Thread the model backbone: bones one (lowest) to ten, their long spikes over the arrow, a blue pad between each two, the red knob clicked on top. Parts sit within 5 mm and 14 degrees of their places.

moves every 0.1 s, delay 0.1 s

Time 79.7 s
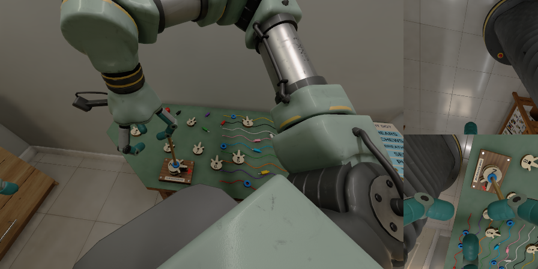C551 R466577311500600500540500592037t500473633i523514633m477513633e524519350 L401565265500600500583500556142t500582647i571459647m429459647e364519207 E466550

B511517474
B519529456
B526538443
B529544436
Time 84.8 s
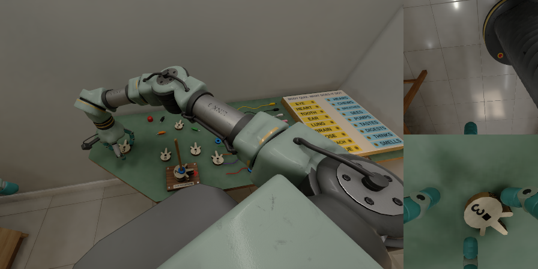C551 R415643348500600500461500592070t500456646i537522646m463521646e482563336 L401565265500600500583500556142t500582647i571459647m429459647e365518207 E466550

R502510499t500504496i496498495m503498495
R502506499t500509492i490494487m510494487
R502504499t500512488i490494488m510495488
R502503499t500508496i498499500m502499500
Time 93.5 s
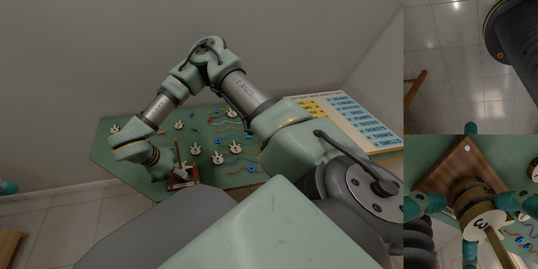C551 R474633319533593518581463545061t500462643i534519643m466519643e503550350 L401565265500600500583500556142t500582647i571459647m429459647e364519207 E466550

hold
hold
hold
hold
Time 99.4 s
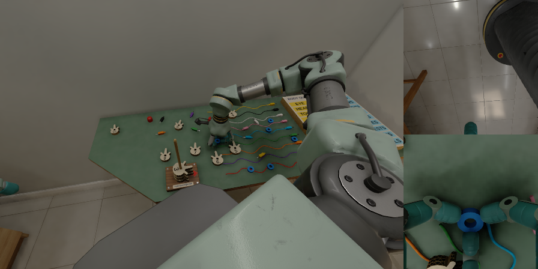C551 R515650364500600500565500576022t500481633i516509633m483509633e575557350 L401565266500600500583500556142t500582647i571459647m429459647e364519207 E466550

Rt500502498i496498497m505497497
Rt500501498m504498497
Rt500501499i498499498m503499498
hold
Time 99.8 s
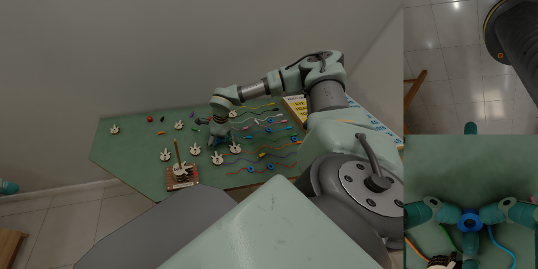C551 R515650364500600500565500576021t500481632i516509632m484509632e575557350 L401565266500600500583500556142t500582647i571459647m429459647e364519207 E466550

Rm502499499
hold
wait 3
R499498498
hold
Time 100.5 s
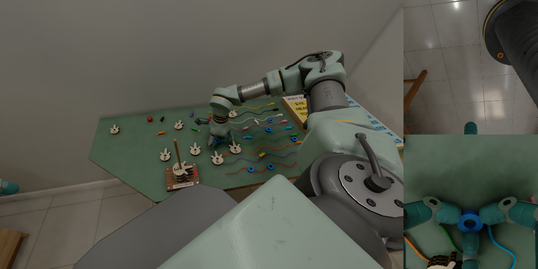C551 R515650364500600500565500576021t500481632i516509632m484509632e575557350 L401565266500600500583500556142t500582647i571459647m429459647e364519207 E466550

hold
hold
R499484498
R498469497
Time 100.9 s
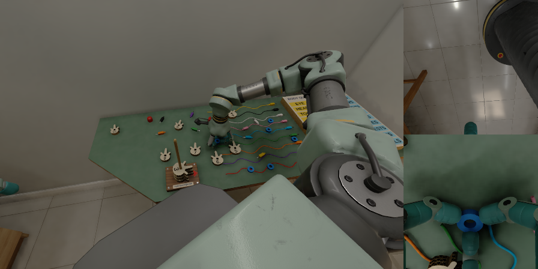C551 R514650364500600500565500576021t500481632i516509632m484509632e575557350 L401565266500600500583500556142t500582647i571459647m429459647e364519207 E466550

R495452493
R492444489
R488439484
R485440481i498499499m503499498
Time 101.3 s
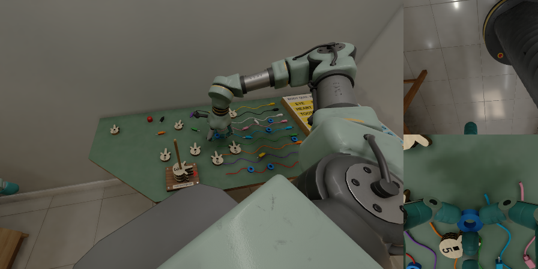C551 R512633362500600500565500576021t500481632i516509632m484509632e578549349 L401565266500600500583500556142t500582647i571459647m429459647e364519207 E466550

R482442478i498498499m503498498
R480444476t500502499i497498499
R478445473
R477447471
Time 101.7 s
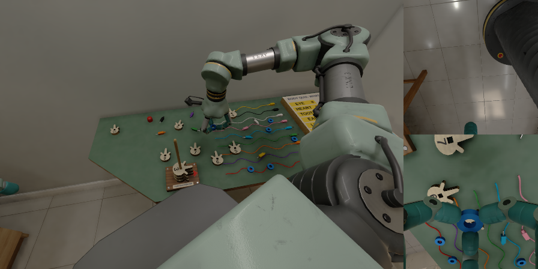C551 R506613354500600500565500576020t500481632i516508632m484508632e574540350 L401566266500600500583500556142t500582647i571459647m429459647e364519207 E466550

R474450468e473469504
R472453466
R470456463
R469459461
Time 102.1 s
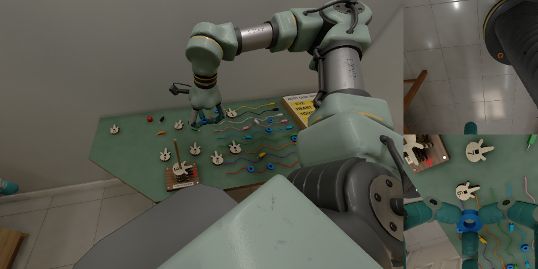C551 R496595343500600500565500576020t500481632i516508632m484508632e564528351 L401565266500600500583500556142t500582647i571459647m429459647e364518207 E466550

R467464459i497499498
R466470458
R467479460
R472487465t500501499i498499499
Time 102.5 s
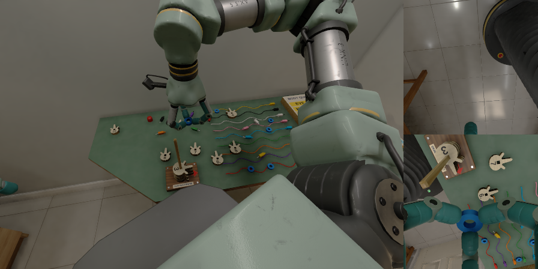C551 R484582328500600500565500576020t500481632i515508632m484508632e548520351 L401565266500600500583500556142t500582647i571459647m429459647e364518207 E466550

R483494478i499499499m502499499
hold
R500499498
R502499499499499501500
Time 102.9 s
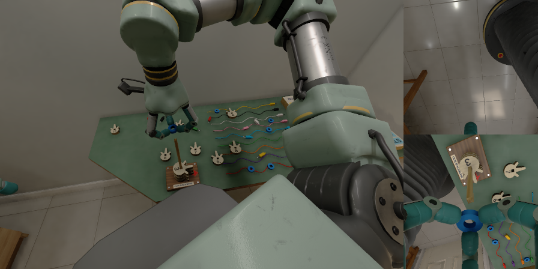C551 R478580321500600500565500576020t500481632i516508632m484508632e542518351 L401565266500600500583500556142t500582647i571459647m429459647e365518207 E466550

hold
hold
R501508500
R501516500
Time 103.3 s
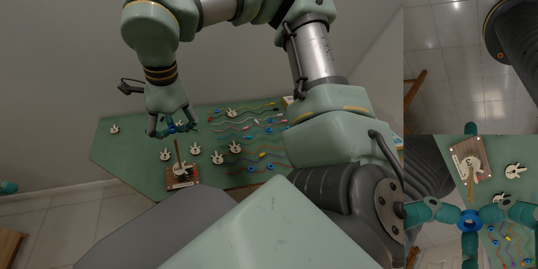C551 R478580321500600499564501577020t500481632i516508632m484508632e542519351 L401565266500600500583500556142t500582647i571459647m429459647e364518207 E466550

R501520500
R502518499
R501513499
R501509499
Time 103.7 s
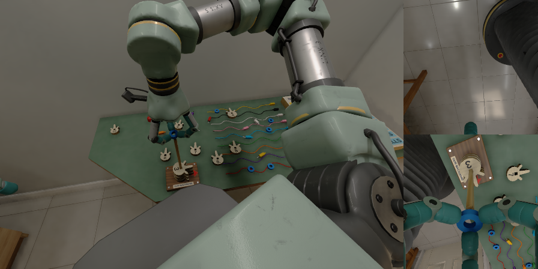C551 R478587321500600499564501577020t500481632i516508632m484508632e541523353 L401565266500600500583500556142t500582647i571459647m429459647e364518207 E466550

R501506499
R501505499
R501504500
R501503500
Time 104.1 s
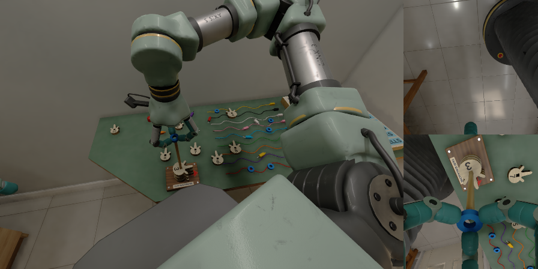C551 R478590321500600499564501577020t500481632i516508632m484508632e540525354 L401565266500600500583500556142t500582647i571459647m429459647e364518207 E466550

R501503499
R501503499
R501505499
R501506499501500500500
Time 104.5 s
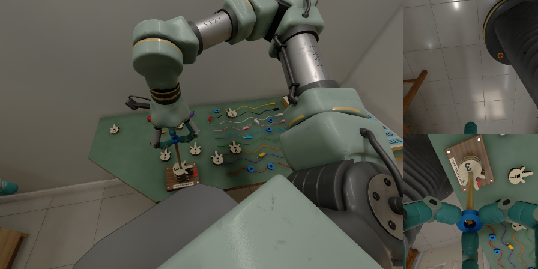C551 R478592321500600499564501577020t500481632i516508632m484508632e540526354 L401565266500600500583500556142t500582647i571459647m429459647e364518207 E466550

R501508499503501498500
R501509499505501496500
R500511499510500492500
R500512499514500488500
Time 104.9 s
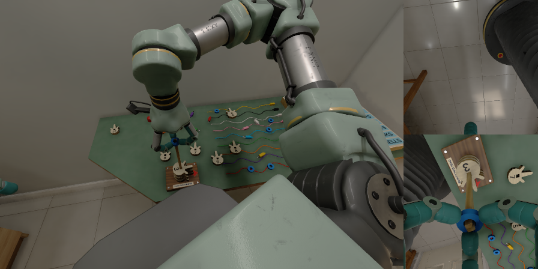C551 R478595321503600503565496576021t500481632i516508632m484508632e535526354 L401565266500600500583500556142t500582647i571459647m429459647e364518207 E466550

R500512498516500486500t500501500
R500513498517500486500i497499499
R500513498517500486500
R501514499517500486500m504498498
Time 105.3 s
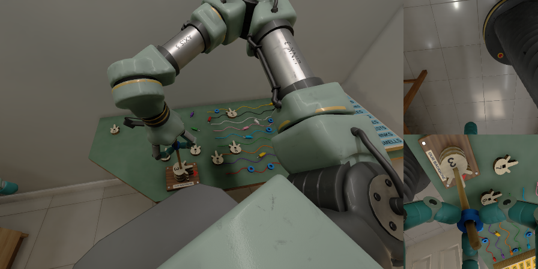C551 R479599322518596520562473574021t500481632i516509632m484509632e521522351 L401565266500600500583500556142t500582647i571459647m429459647e364518207 E466550

R501513499517500486500t500502499i497498498
R501516499516500487500
R501526499511500491500
R501539500506500495500t500501500m504497497
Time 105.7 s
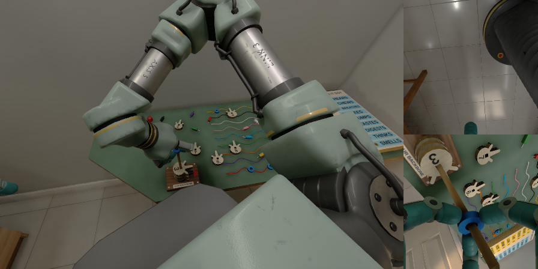C551 R479605322535584541554446564021t500481631i516509632m483509632e498522342 L401565266500600500583500556142t500582647i571459647m429459647e364518208 E466550

R501548500
R502548500m505496497
R502537500
R501525499t500501500i497499499m503498498
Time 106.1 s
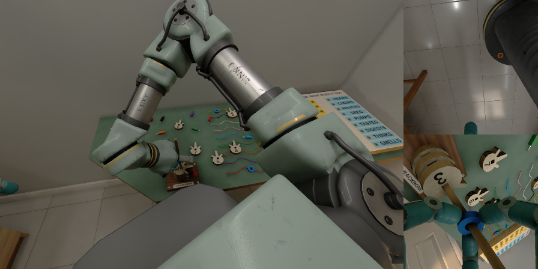C551 R479619322538582544553442562021t500481632i516508631m483509632e493532343 L401565266500600500583500556142t500582647i571459647m429459647e365518208 E466550

R501512500i499500500m501499500
Rt500499500i501500500m500501500
Rt500498500i502501500m499501500
Rt500496500i503501500m498502500
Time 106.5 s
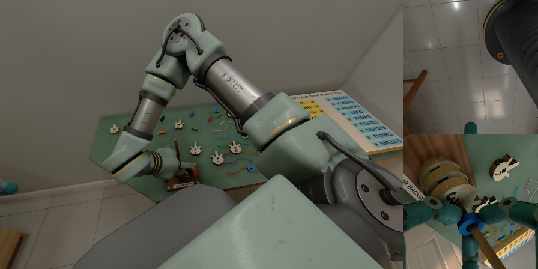C551 R479626322537582544553442562023t500480632i517509632m482510632e491538343 L401565266500600500583500556142t500582647i571459647m429459647e365518207 E466550

Rt500495500i504502500m496502500
Rt500495500i505503500m496503500
hold
hold
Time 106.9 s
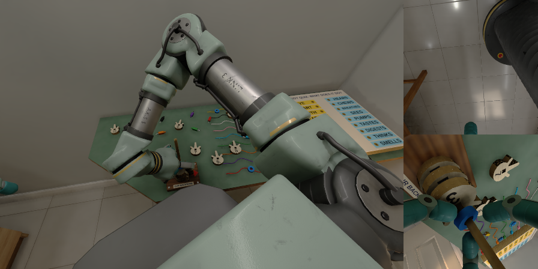C551 R479626322537582544553442562033t500475632i521511632m479512632e491538343 L401565266500600500583500556142t500582647i571459647m429459647e365518207 E466550

Ri501502500
Ri501501501
hold
hold
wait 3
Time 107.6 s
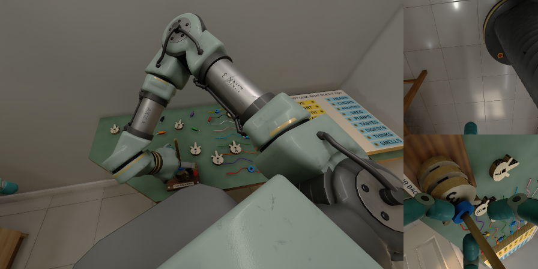C551 R480626322537582544553442562036t500474632i523513633m478513632e491537343 L401565266500600500583500556142t500582647i571459647m429459647e365518207 E466550

R502499500
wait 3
R499485498
R497469496498499501500
R494450496496497501500
